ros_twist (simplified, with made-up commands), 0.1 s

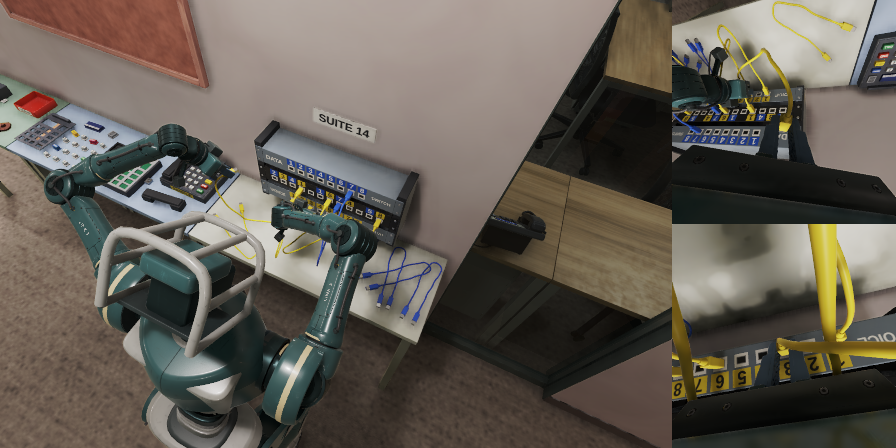R 565 49 900, 72 1 -69, 0 100 0, 14. L 442 238 1110, 48 -21 -85, 40 92 0, 14. Base. Camera -128 -345 1929, 54 23 -81, 44 -90 4

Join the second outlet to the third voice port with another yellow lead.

right_twist: {linear: {x: 0.000, y: 0.000, z: 0.000}, angular: {x: 0.00, y: 0.00, z: 0.00}}
right_gripper: {position: 0.000}
left_twist: {linear: {x: 0.000, y: 0.000, z: 0.000}, angular: {x: 0.00, y: 0.00, z: 0.00}}
left_gripper: {position: 0.000}
cmd_vel: {linear: {x: 0.000, y: 0.000}, angular: {z: 0.00}}
